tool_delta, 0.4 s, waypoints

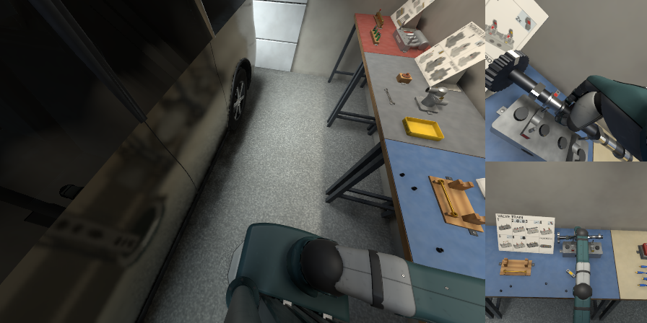R 932 491 -226, 1 100 0, 95 -1 -31, 5, tips 15 32 124, 17 60 125, 6 45 62. Base. Camera 680, 0 84 54, 100 0 0

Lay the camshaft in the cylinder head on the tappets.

R493491535501500499495t503528488i505470484m500500500 B500500500
